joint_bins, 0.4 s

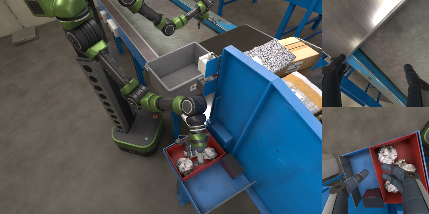R joints 19 37 84 144 80 26, 654 -525 156, -3 -28 -96, -56 80 -22, 29, tips 0 -24 145, 12 22 146, -12 22 146. L joints 41 36 75 -29 -112 -45, 532 686 69, 33 34 -88, -94 6 -33, 126, tips 0 75 145, 12 -74 147, -12 -74 147. Torso joints 659. Camera 677 -814 888, -26 55 -79, 95 30 -10

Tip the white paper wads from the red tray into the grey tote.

127 133 104 141 108 123 60 128 128 128 128 128 128 128 128 128 128 128 128 128 128 128 255 128 128 128 128 128 128 128 128 128 128
